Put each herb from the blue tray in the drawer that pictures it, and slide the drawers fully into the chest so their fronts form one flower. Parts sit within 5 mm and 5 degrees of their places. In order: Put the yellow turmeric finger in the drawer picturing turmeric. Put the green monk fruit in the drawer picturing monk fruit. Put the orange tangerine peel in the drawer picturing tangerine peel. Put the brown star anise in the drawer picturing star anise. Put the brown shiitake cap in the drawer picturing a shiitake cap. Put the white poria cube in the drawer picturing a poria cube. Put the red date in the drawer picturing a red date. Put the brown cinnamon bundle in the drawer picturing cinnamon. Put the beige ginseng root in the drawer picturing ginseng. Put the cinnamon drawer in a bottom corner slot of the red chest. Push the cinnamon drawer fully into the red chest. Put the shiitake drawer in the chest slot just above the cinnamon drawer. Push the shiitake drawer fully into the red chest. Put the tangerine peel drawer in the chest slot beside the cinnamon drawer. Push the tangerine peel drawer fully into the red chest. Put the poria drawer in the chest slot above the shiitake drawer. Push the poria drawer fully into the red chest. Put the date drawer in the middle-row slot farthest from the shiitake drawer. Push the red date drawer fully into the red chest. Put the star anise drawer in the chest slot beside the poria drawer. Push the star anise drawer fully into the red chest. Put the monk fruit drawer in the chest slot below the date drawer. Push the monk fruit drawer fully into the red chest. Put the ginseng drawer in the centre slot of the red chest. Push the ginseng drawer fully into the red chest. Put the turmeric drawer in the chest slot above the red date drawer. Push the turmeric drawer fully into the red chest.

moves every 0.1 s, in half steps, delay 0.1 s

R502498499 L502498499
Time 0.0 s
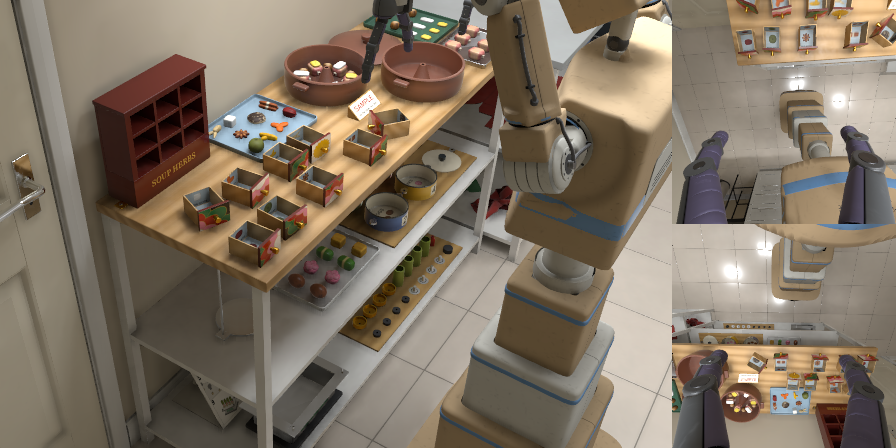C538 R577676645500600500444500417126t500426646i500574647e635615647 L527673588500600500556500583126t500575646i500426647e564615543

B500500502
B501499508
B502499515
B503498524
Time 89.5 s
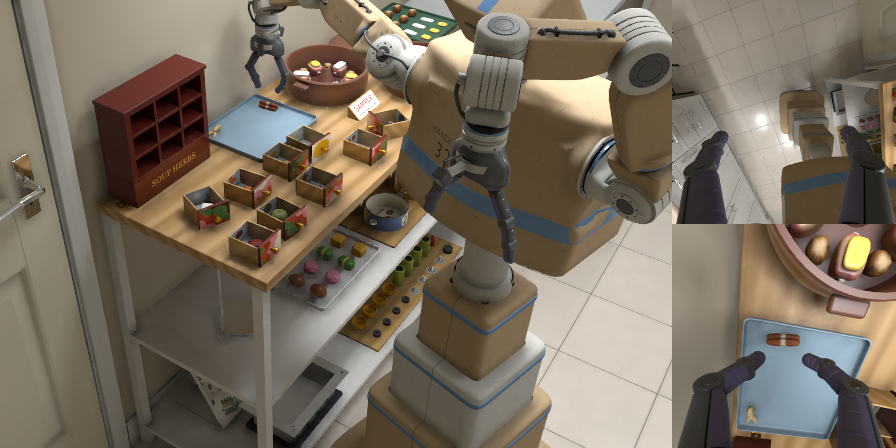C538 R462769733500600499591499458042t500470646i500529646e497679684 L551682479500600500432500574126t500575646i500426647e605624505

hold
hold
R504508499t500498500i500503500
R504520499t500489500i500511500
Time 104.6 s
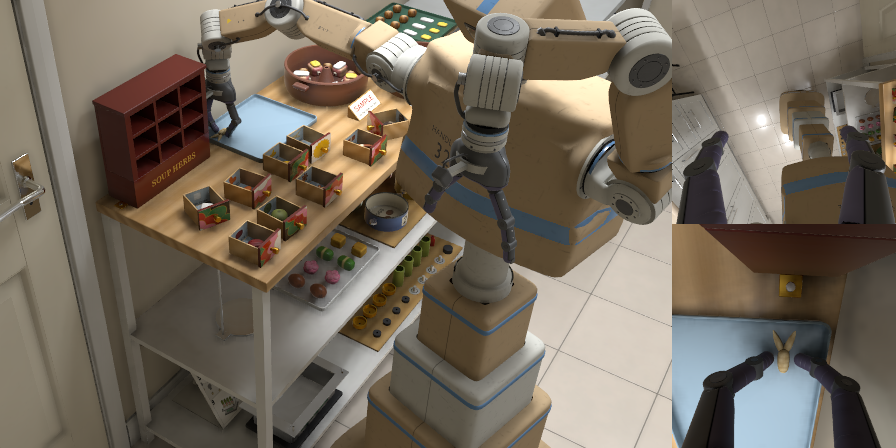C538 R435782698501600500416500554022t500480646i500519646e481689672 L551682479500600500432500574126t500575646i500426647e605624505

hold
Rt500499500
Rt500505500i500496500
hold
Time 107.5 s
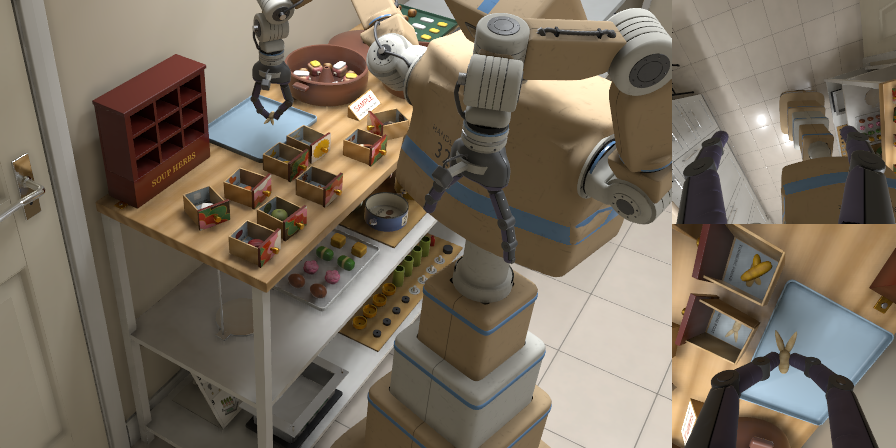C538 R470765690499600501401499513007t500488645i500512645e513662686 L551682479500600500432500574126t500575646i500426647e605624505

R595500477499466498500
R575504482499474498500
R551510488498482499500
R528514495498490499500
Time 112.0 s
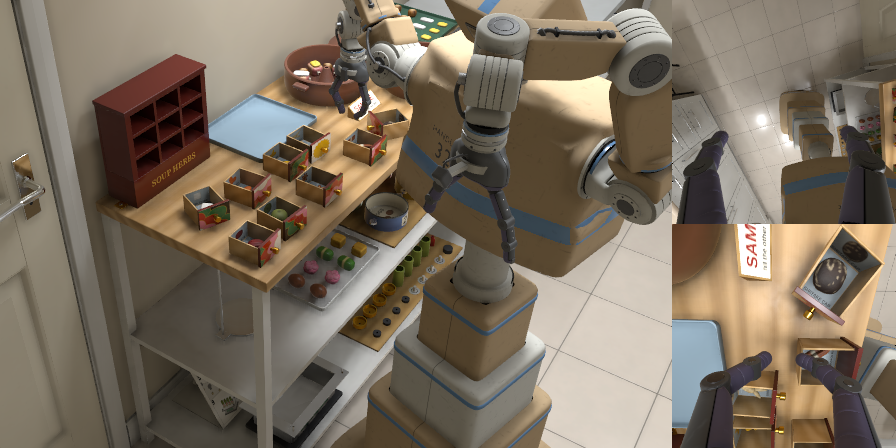C538 R516766698500600500586500449027t500478646i500521646e509645672 L551682479500600500432500574126t500575646i500426647e605624505

R510526503500478500500
R504514501
hold
hold
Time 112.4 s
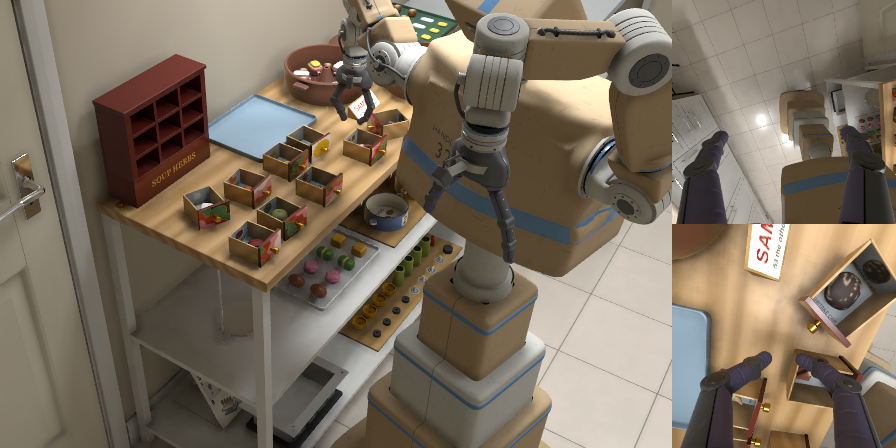C538 R518771699500600500593500462027t500478646i500521646e508649676 L551682479500600500432500574126t500575646i500426647e605624505

hold
R504484501
R504472501
R502466499500498500500
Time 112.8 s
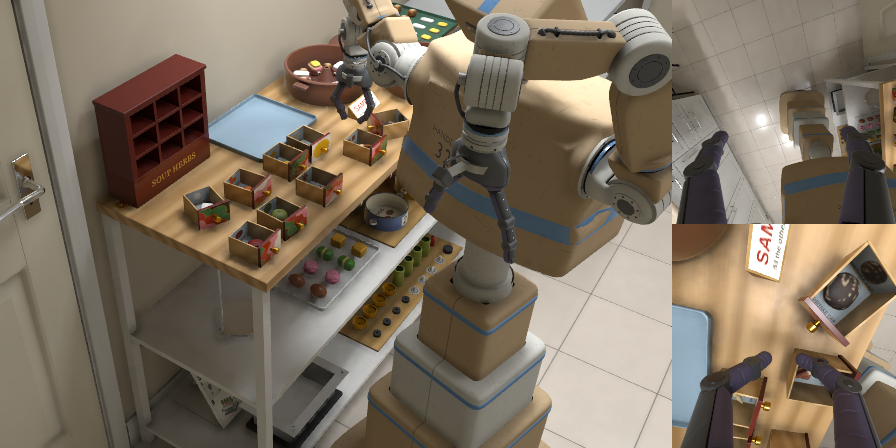C538 R518769699500600500593500462027t500478646i500521646e509649676 L551682479500600500432500574126t500575646i500426647e605624505

R502470499
R502480499
hold
hold
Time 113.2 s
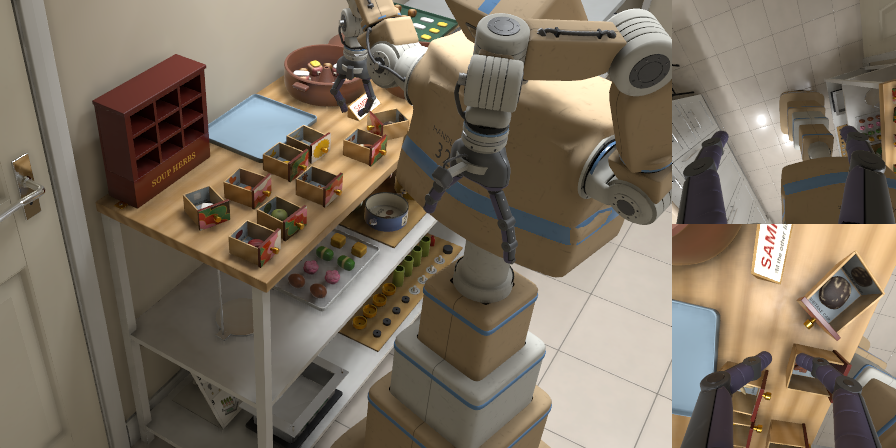C538 R518764699500600500593500463027t500478646i500521646e509645672 L551683479500600500432500574126t500575646i500426647e605624505

hold
B500504500
B499515500
B498531500
B498546500
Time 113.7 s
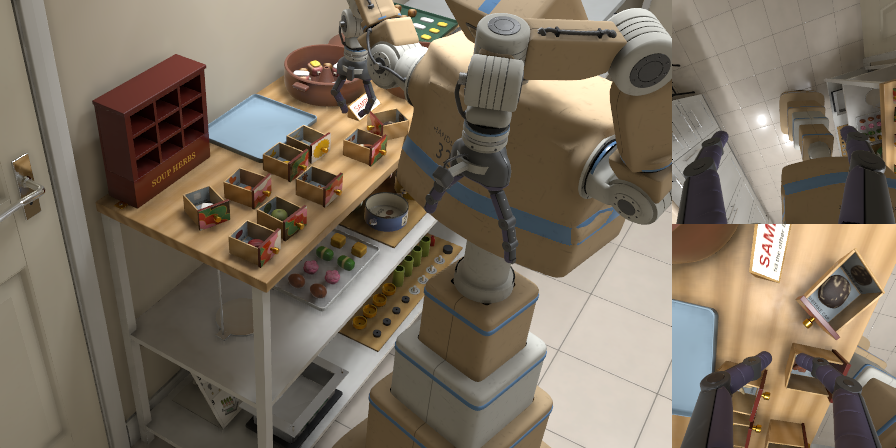C538 R519765698500600500593499463027t500478646i500521646e511644671 L552682478501600500432501574126t500575646i500426647e607624503

B497555500
B497558500
B497554500
B498543500
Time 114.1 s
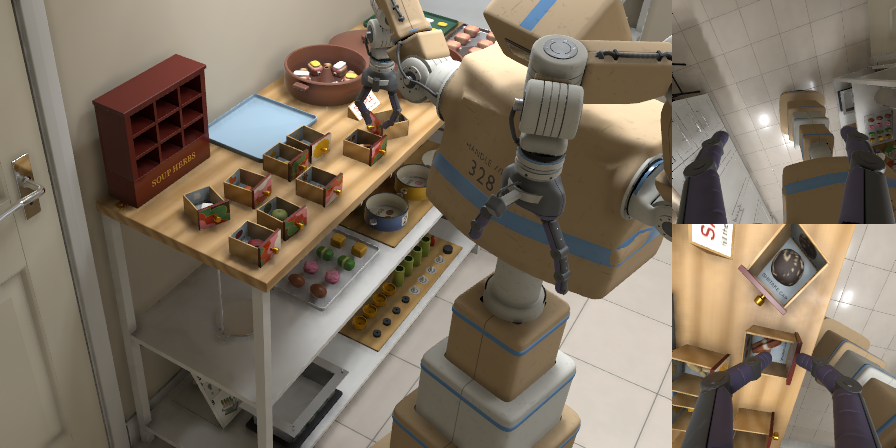C538 R535764682500600500593500463027t500478646i500521646e526644656 L568683462500600500432500574126t500575646i500426647e622624488

B499529500
B499513500
hold
hold
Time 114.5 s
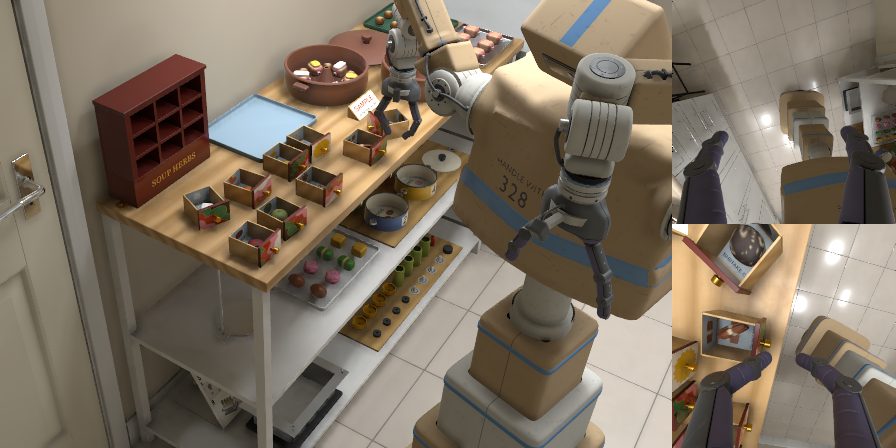C538 R544764673500600500593500463027t500478646i500521646e535645647 L577683453500600500432500574126t500575646i500426647e630624480

hold
hold
hold
hold
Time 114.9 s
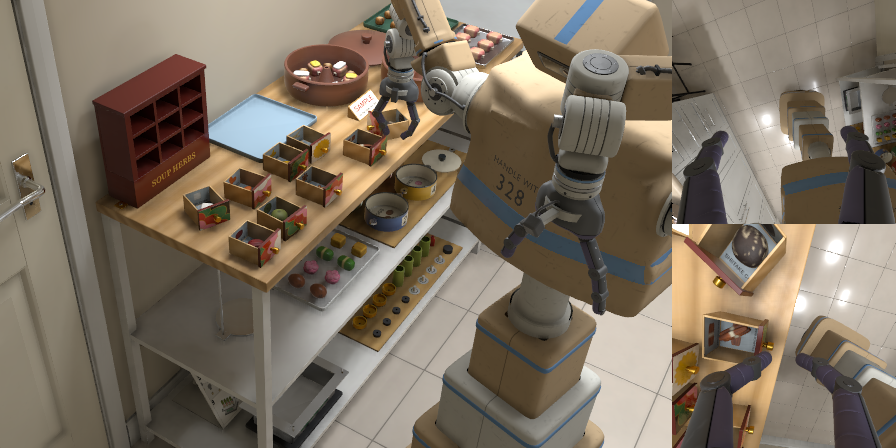C538 R543765674500600500593500463027t500478646i500521646e535645647 L576682454500600500432500574126t500575646i500426647e630624480

hold
R502498501500502500500t500499500i500502500
R499498502498512501500t500487500i500514500
R498498501498524501500t500476500i500525500
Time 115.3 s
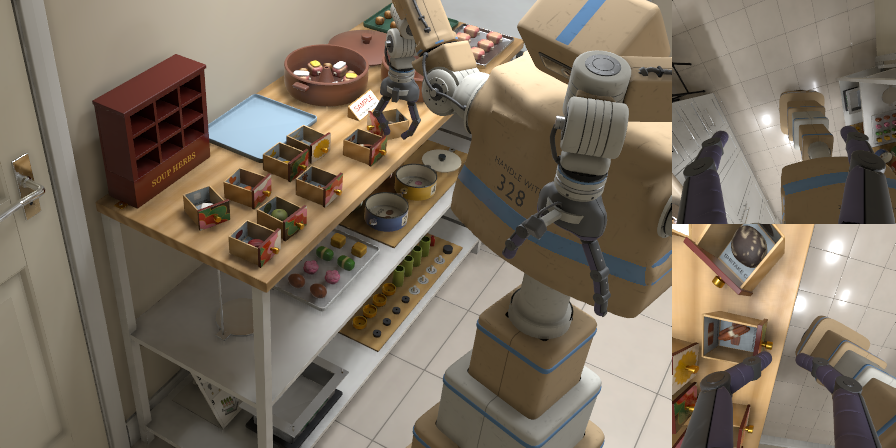C538 R543765674500600500593500462027t500478646i500521646e535645647 L576682454500600500432500574126t500575646i500426647e630624480

R493500504495544503500
R488500505492558506500i500514500 L504498499
R486500507492568508500
R486502507492574508500
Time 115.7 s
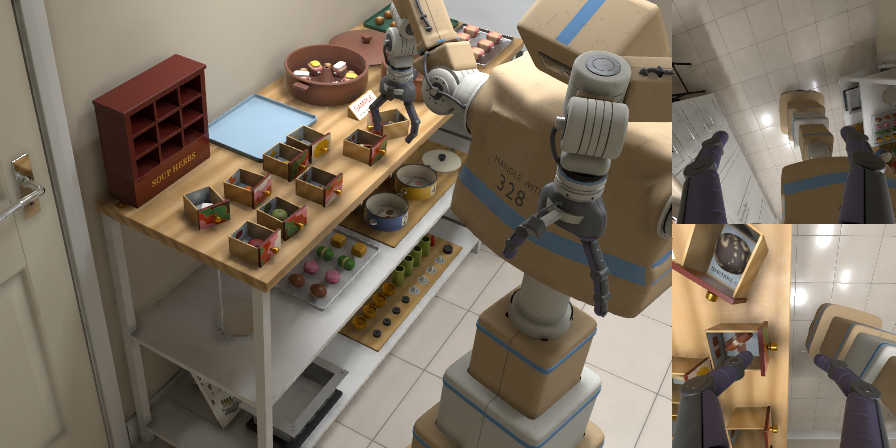C538 R541765674498600497579500439073t500455646i500544647e537645649 L576682454500600500432500574126t500575646i500426647e630624480

R486502507494576509500t500499500
R484502506495576511500
R484500506497578512500
R486500507497578512500e511502505
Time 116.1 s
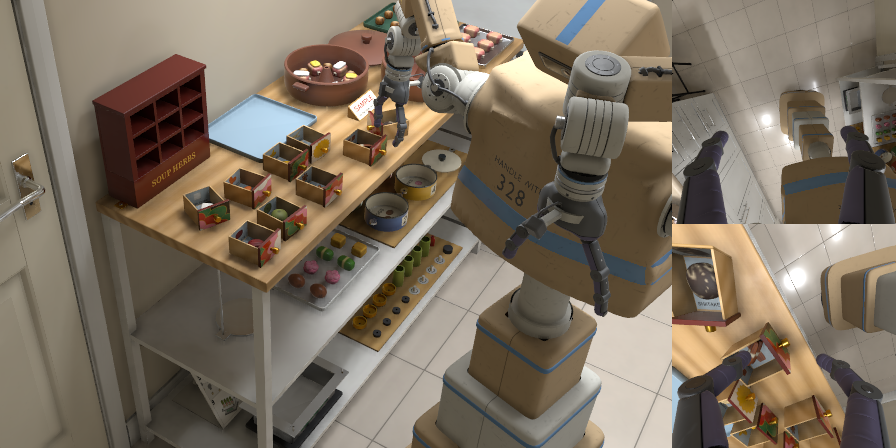C538 R537766676489599495537500407076t500453646i500546647e544645652 L577682454500600500432500574126t500575646i500426647e630624480

R484502506499576512500e501504502
R484502504501576511500e490504499
R484502504501572511500e486502498
R487500503504566509500e486500498
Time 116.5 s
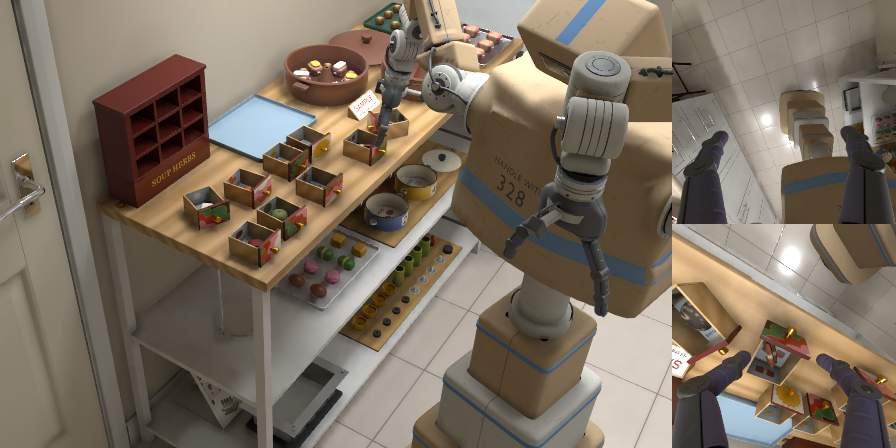C538 R533767677480598503484500401076t500453646i500546647e546646652 L577682454500600500432500574126t500575646i500426647e630625480

R489500501504550509500e494500498
R495498503503534505500
R499498502501518502500
hold
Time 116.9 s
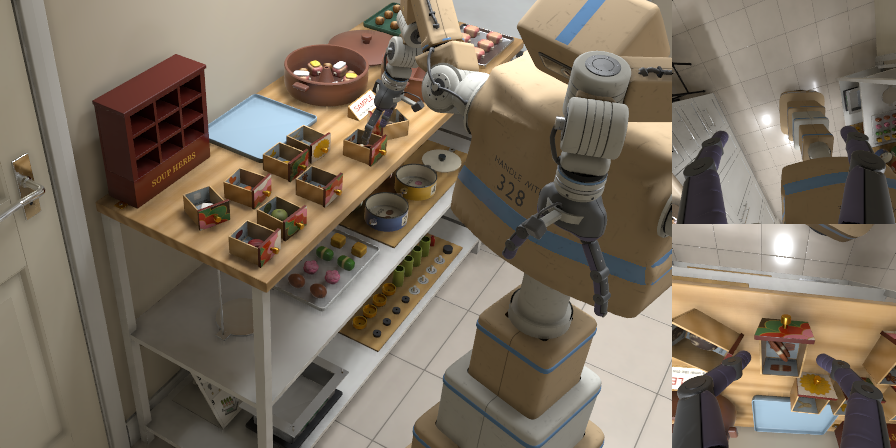C538 R531767678478597513449500414076t500453646i500546647e544646652 L577683454500600500432500574126t500575646i500426647e630624480

hold
R502510501499502502500
R500522500499504502500
R500536500500506500500
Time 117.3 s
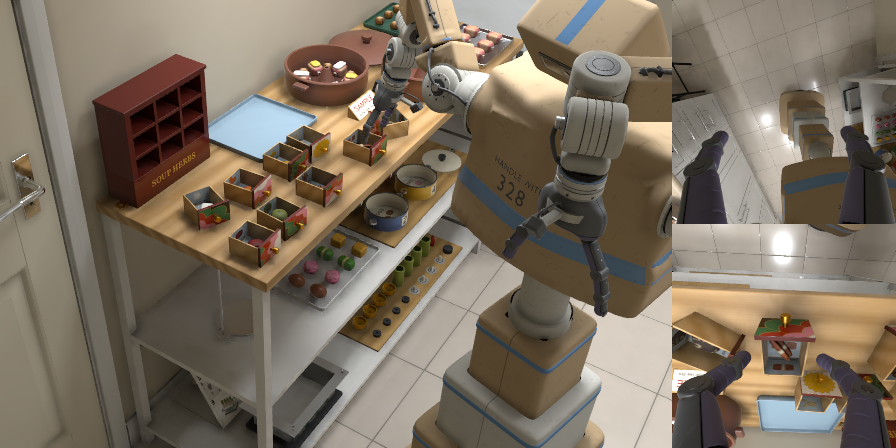C538 R531768678478597514446500416076t500453646i500546647e544646652 L577682454500600500432500574126t500575646i500426647e630624480

R500542500500504500500
R502540499
R502530499
R504514501
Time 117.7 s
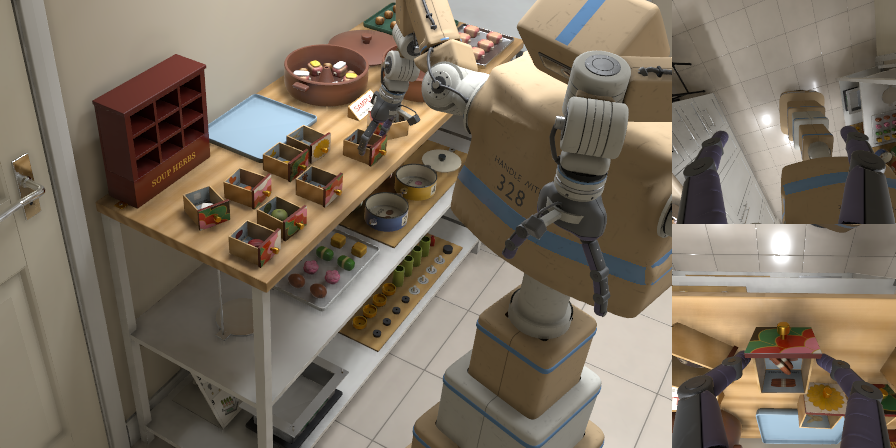C538 R530776678478597514444499417076t500453646i500546647e542654657 L576682454500600500432500574126t500575646i500426647e630624480

hold
hold
hold
Rt500512500i500488500
hold
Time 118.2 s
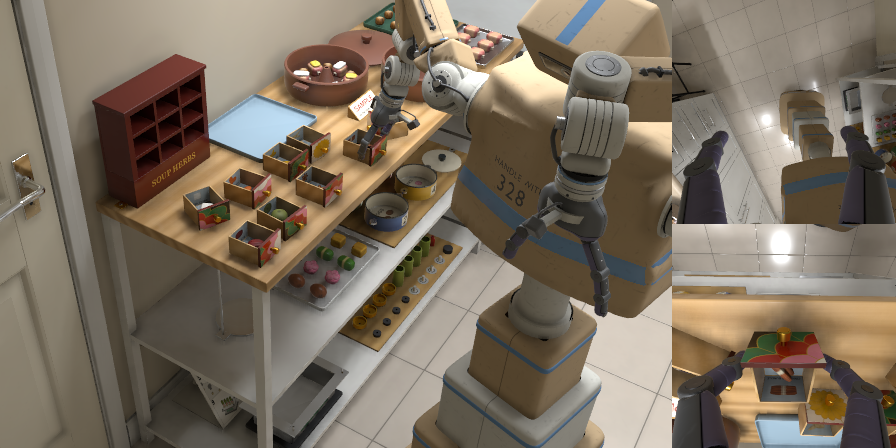C538 R530779679478597514444500417076t500453646i500546647e542655658 L577682454500600500432500574126t500575646i500426647e630624480

Rt500511500i500488500
R502498499t500501499i500495499
Rt500508499i500485498
Rt500515497i500475495
R502494501t500516497
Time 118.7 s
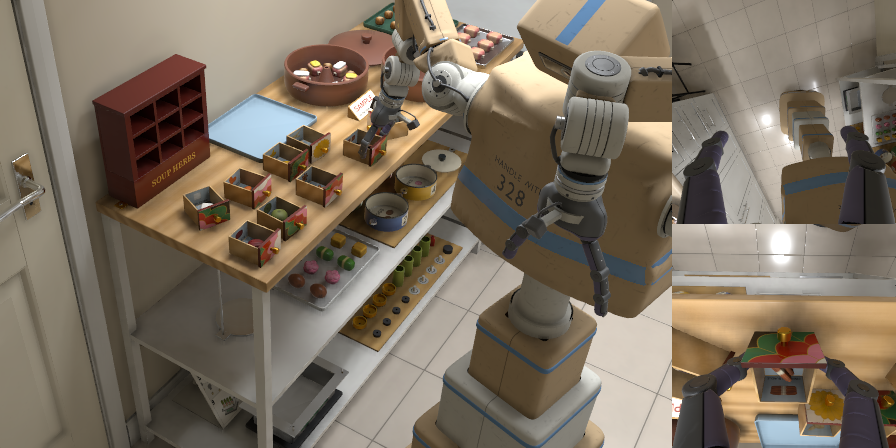C538 R530779678478597515444500417063t500460646i500540647e542656658 L577682454500600500432500574126t500575646i500426647e630624480

R504490501t500519496i500474494
R504482501t500519497i500473494
R502470499
R502452499
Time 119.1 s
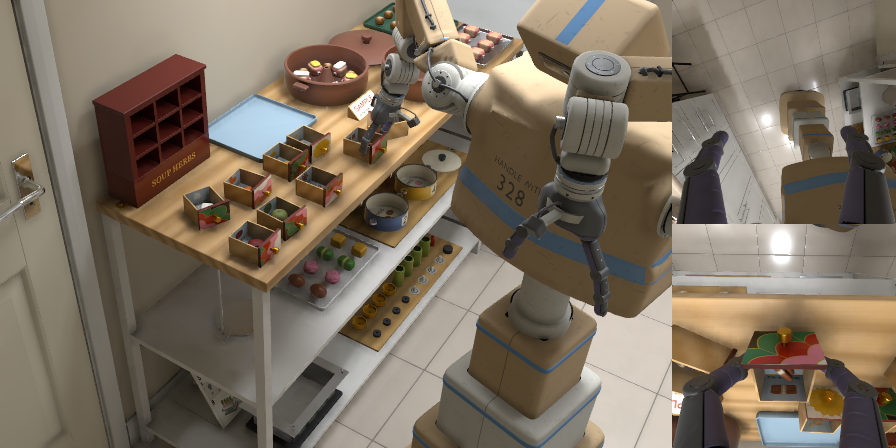C538 R530776679478597514444500417062t500461646i500539647e542654658 L577682454500600500432500574126t500575646i500426647e630624480

R502432501
R495424497e494442451
R480434491e483454452
R458454481499498502500
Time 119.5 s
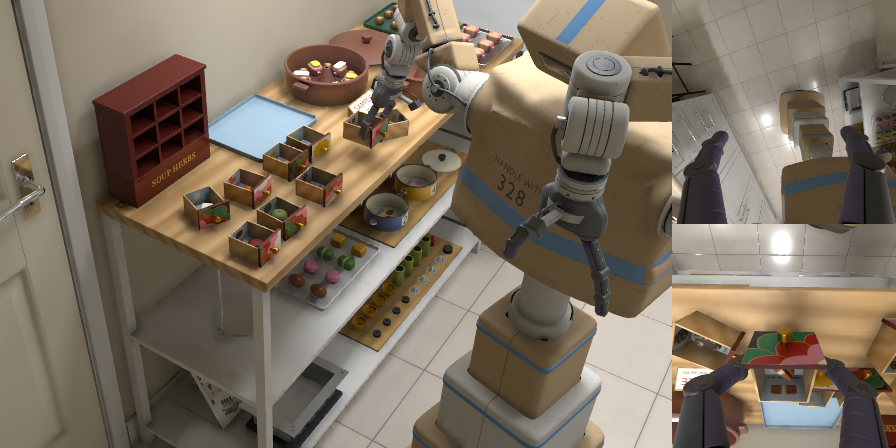C538 R529764678479597515444500417062t500461646i500539647e543644650 L577682454500600500432500574126t500575646i500426647e630624480

R433476472501496504500
R415490463501496504500
R403496458503496505500
R398498455503496505500
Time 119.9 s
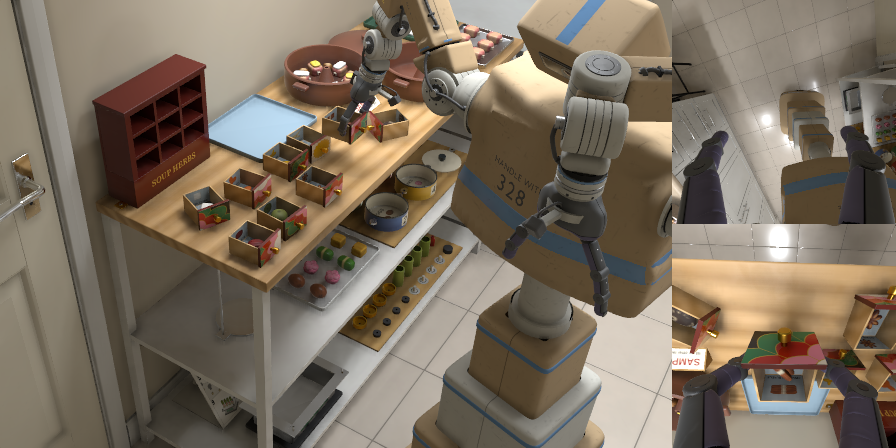C538 R514759672477596515445500416062t500461646i500539647e536639643 L576682454500600500432500574126t500575646i500426647e630624480

R396496454503496505500
R398496455502494507500
R398496455502494507500
R398496455500494506500e454514471
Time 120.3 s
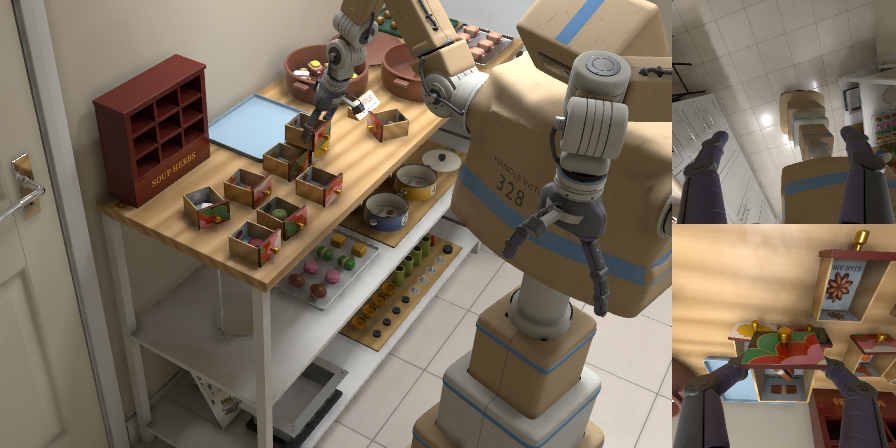C538 R492760663473595516448500414062t500461646i500539647e526640636 L576682454500600500432500574126t500575646i500426647e631624480

R396494456501496504500
R396496454503496505500
R396496454502494507500
R397496459502494507500
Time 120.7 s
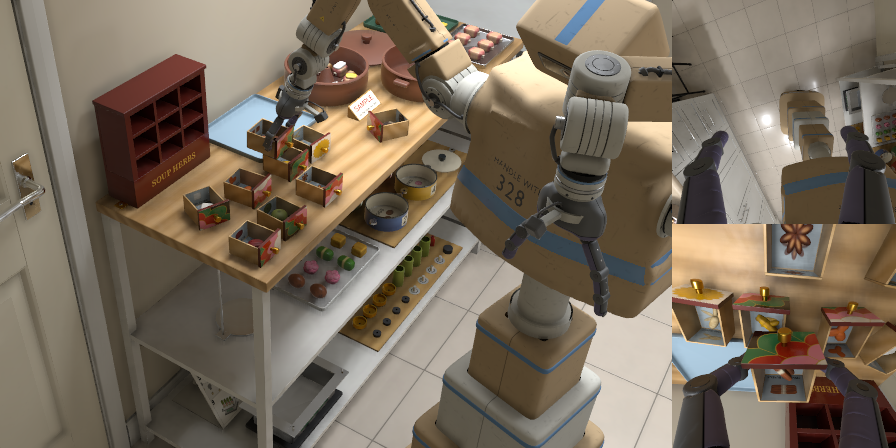C538 R471760654470594517451500413062t500461646i500539647e517643630 L576682454500600500432500574126t500575646i500426647e631624480

R399496466e456532478
R409498483501496504500e459536483
R425500503
R442502518
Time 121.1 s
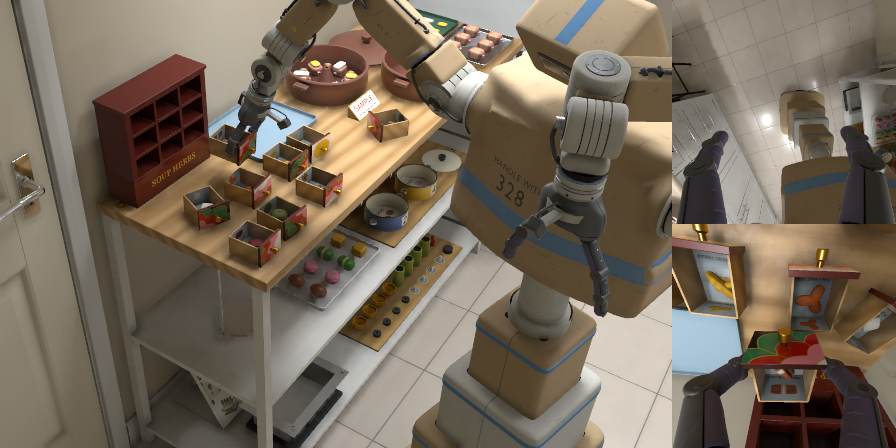C538 R450760649468593517454500411062t500461646i500539647e509649626 L576682454500600500432500574126t500575646i500426647e631624480

R461502521
R479500515
R492496506
R499494502501500502500
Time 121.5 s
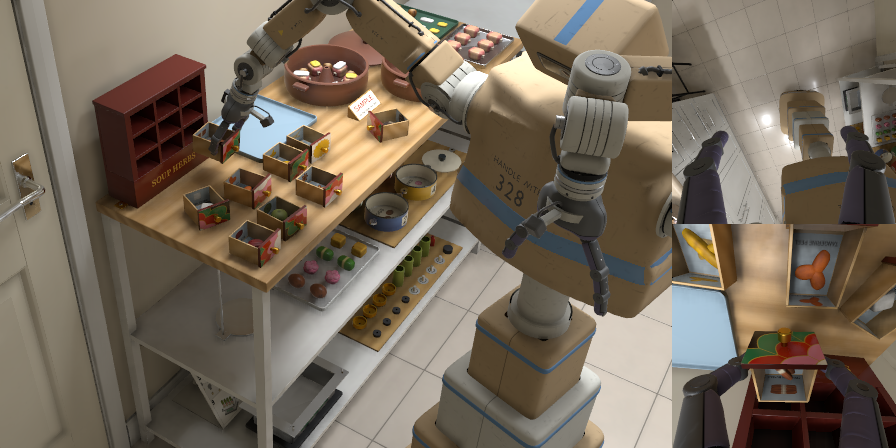C538 R442761652467593517454499411062t500461646i500539647e505655628 L576682454500600500432500574126t500575646i500426647e631624480

hold
R504496499
hold
R501496504501502502500
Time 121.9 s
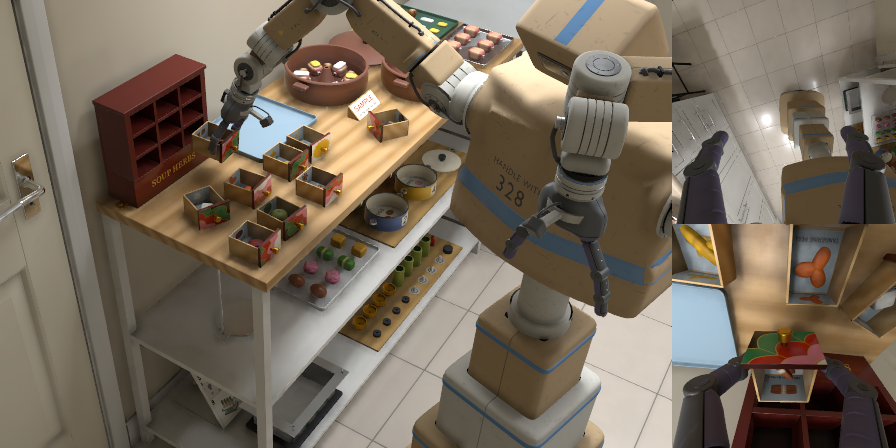C538 R442761652466593517454500411062t500461646i500539647e505655628 L577682454500600500432500574126t500575646i500426647e631624480

R495498513503504505500
R490498516502504507500
R490498514
R493498511
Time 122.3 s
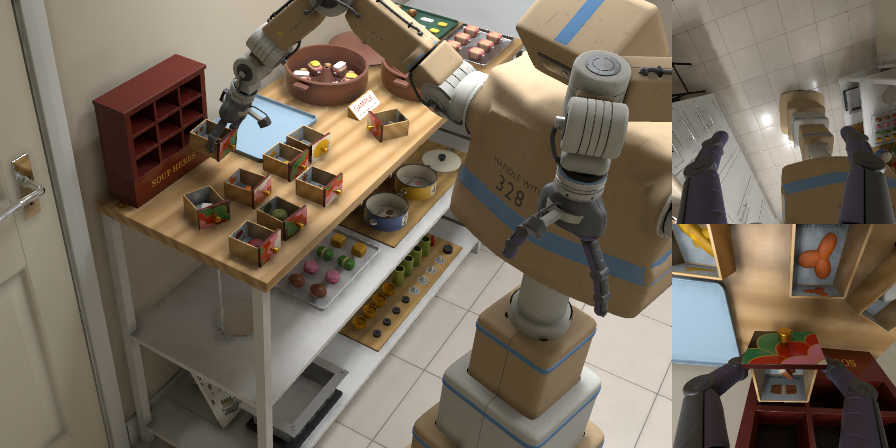C538 R440761655464591519452499412062t500461646i500539647e505656628 L576682454500600500432500574126t500575646i500426647e631624480

R496500509
R492498508499502498500
R488492507497506495500
R480488507494508490500
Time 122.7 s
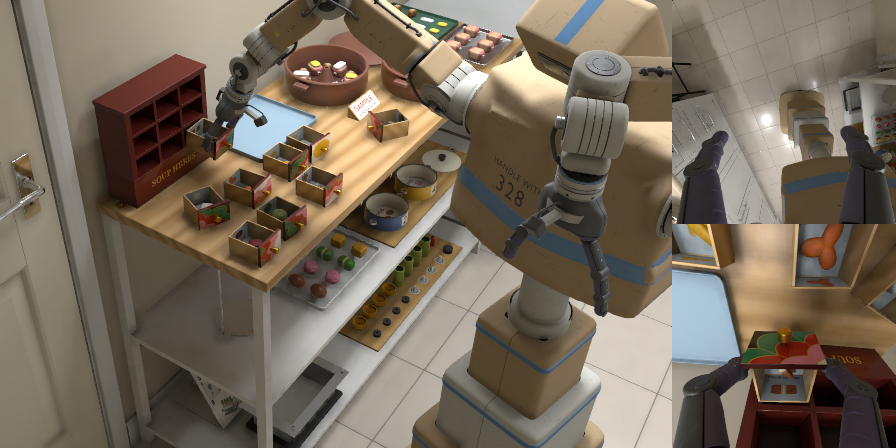C538 R438762657465592519451499413062t500461646i500539647e504658629 L577682454500600500432500574126t500575646i500426647e631624480

R473486507493512486500
R470486511493512488500
R471488515494508492500
R475492516
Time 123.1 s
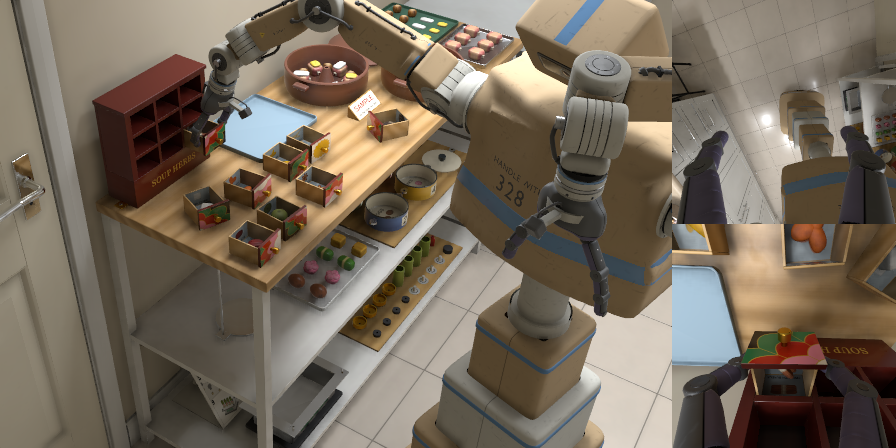C538 R432760658475595517444500417062t500461646i500539647e500664628 L576682454500600500432500574126t500575646i500426647e631624480

R479494515
R485494511
R495496505
hold
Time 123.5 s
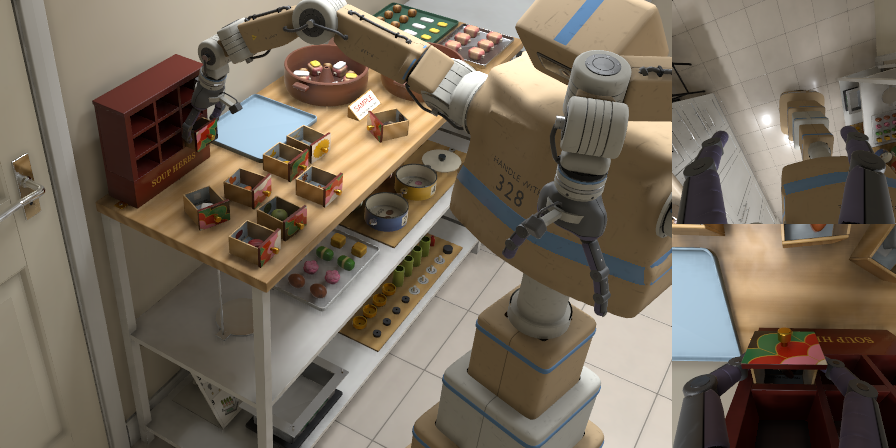C538 R427760661476596516444499417062t500461646i500539647e497671628 L576682454500600500432500574126t500575646i500426647e631624480

hold
hold
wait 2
R506494500
hold
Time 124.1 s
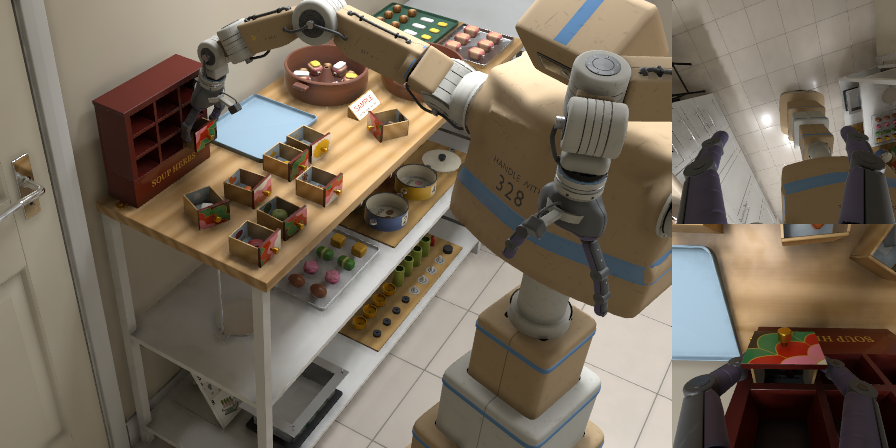C538 R427760661475596516444499417062t500461646i500539647e497671628 L576682454500600500432500574126t500575646i500426647e631624480

R506494500
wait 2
Rt500509499i500486498
Rt500501500i500499500
Rt500498500i500502500
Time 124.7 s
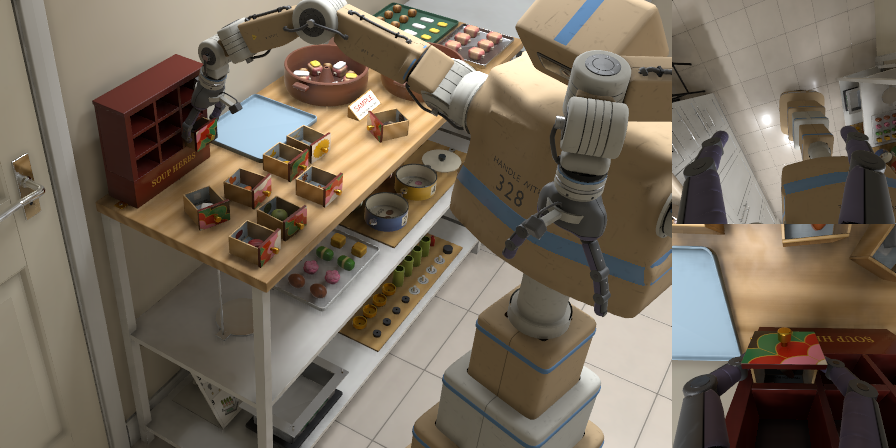C538 R428760661475596516444499417062t500460646i500539647e498671628 L576682454500600500432500574126t500575646i500426647e631624480

Rt500496500i500504500
Rt500490500i500510500
Rt500488500i500512500
Rt500492500i500508500
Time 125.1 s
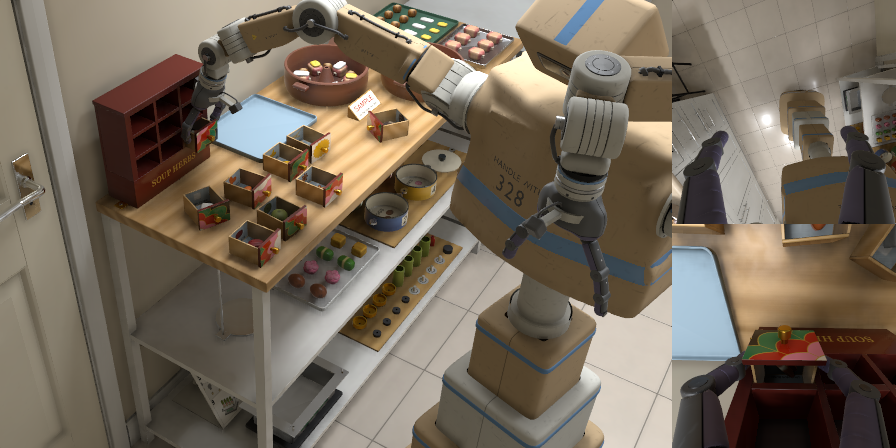C538 R428759661475596516444499417072t500455646i500544647e498671628 L576682454500600500432500574126t500575646i500426647e631624480

hold
hold
hold
R512496495
R520494489500498500500
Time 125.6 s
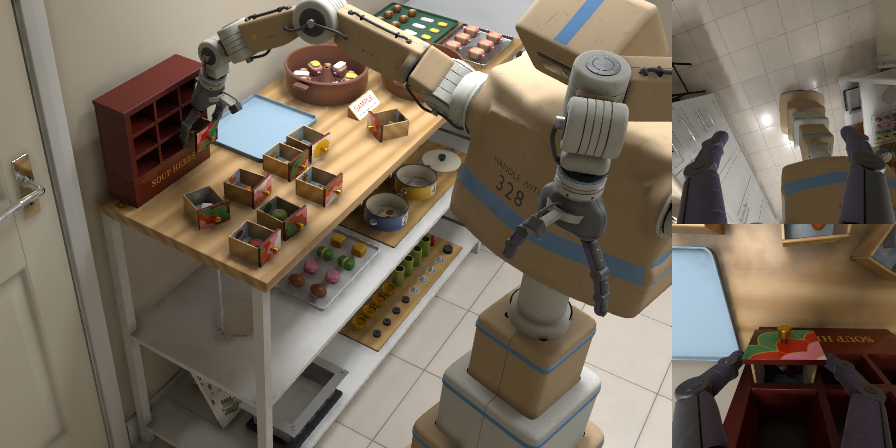C538 R428760661475596516444499417088t500447646i500552647e498671628 L576682454500600500432500574126t500575646i500426647e631624480

R528490478500496500500
R537488468500490500500
R533488461500482500500e511462488
R519488458501474498500
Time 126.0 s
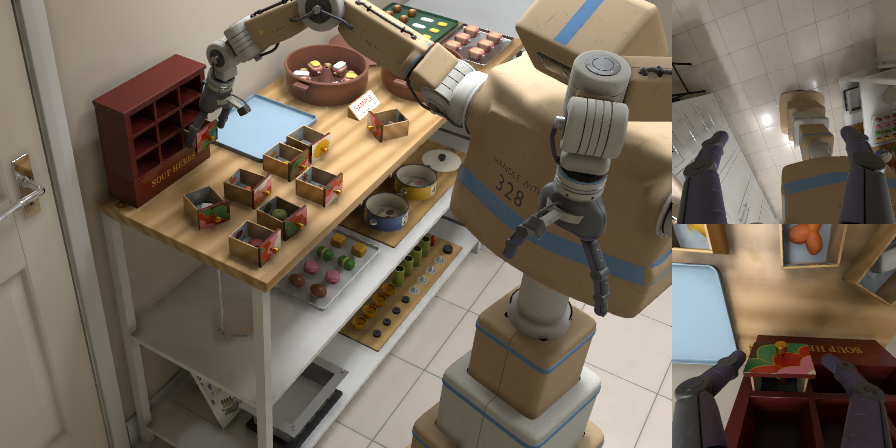C538 R433758656474596515448499414088t500447646i500552647e500664628 L577682454500600500432500574126t500575646i500426647e631624480

R498490467501472498500
R484492481500478500500
R475494500500486500500
R470494513
